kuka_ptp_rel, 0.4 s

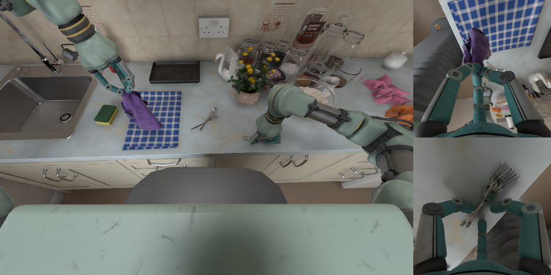R joints 55 48 -69 120 106 -118 -74, 405 -227 924, 0 0 -100, -100 1 0, 33, tips 0 -25 132, 21 12 132, -21 12 132. L joints 121 52 -114 109 -92 90 44, 455 240 1160, 0 -21 -98, 94 33 -7, 2, tips 0 3 145, 11 -4 148, 0 -12 142. Torso joints 466. Base. Head 0 60. Camera 93 0 1485, 50 0 -87, 0 -100 0

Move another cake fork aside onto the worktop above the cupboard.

R: PTP_REL {A1 5.70, A2 -3.02, A3 -2.99, A4 -1.65, A5 3.51, A6 -0.85, A7 13.60}
R: GRIP(37.2)
L: PTP_REL {A1 -0.03, A2 -0.03, A3 -0.01, A4 -0.07, A5 0.01, A6 0.00, A7 -0.05}
L: GRIP(44.6)
